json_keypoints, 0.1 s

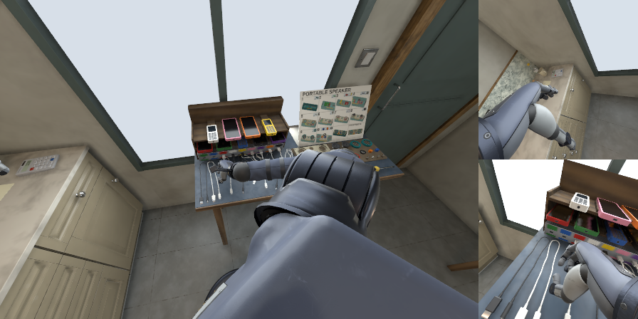R 443 -354 43, 31 27 -91, 74 -68 4, 8, tips 18 30 107, 18 64 108, 6 44 74, -10 40 66, -21 39 60. L 607 60 454, 0 0 -100, -100 0 0, 96, tips 15 12 123, 21 -106 124, 4 -106 125, -13 -107 122, -28 -104 102. Base. Head -53 50. Camera 97 -62 691, 39 -51 -76, -79 -61 0
{"right": {"points": [406.5, -386.8, 152.6, 432.9, -344.3, 42.6, 453.7, -363.5, 43.9], "thumb": [17.7, 30.4, 106.6], "index": [17.6, 63.8, 108.0], "middle": [6.1, 43.5, 74.2], "ring": [-9.8, 40.1, 66.0], "little": [-21.4, 38.6, 60.0]}, "left": {"points": [607.5, 59.7, 574.1, 549.5, 59.7, 454.2, 665.5, 59.7, 454.1], "thumb": [15.1, 12.0, 123.1], "index": [21.1, -105.6, 124.2], "middle": [4.0, -106.2, 125.3], "ring": [-12.6, -106.9, 121.5], "little": [-28.1, -104.4, 102.2]}, "base": [0.0, 0.0, 0.000], "head": [-0.917, 0.868]}

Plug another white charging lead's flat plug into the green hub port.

{"right": {"points": [414.5, -380.5, 153.8, 425.9, -331.0, 44.1, 451.6, -342.6, 45.2], "thumb": [17.8, 30.3, 106.5], "index": [17.8, 63.8, 107.9], "middle": [6.1, 43.9, 74.2], "ring": [-9.8, 40.1, 65.7], "little": [-21.2, 38.8, 59.4]}, "left": {"points": [608.1, 59.9, 573.9, 550.1, 59.9, 453.9, 666.1, 59.9, 453.9]}, "base": [0.2, 0.0, 0.000]}
